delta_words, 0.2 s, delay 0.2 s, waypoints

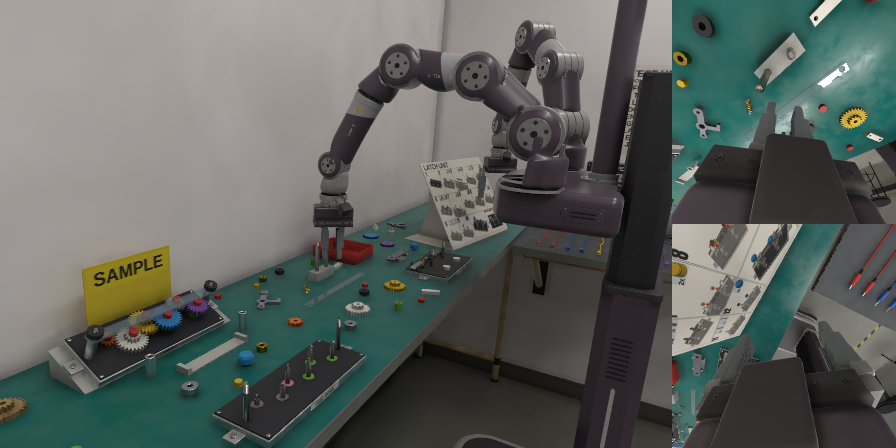R 539 274 1574, 0 100 0, 100 0 5, 94. L 3 366 1164, 1 100 0, 99 -1 13, 24. Base. Camera 450, 1 24 97, 100 -4 0

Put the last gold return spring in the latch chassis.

R right 0 L left 62 down 18 near 40 ccw 10 B500499500
